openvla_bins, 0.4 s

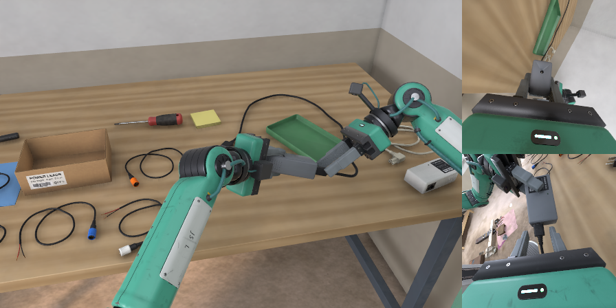R 202 26 802, -77 63 9, -8 -24 97, 44. L 94 17 802, 65 -3 76, 20 -96 -22, 35. Camera 1417, -1 -80 -60

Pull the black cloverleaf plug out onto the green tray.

126 129 128 128 128 128 102 128 128 128 128 128 128 0
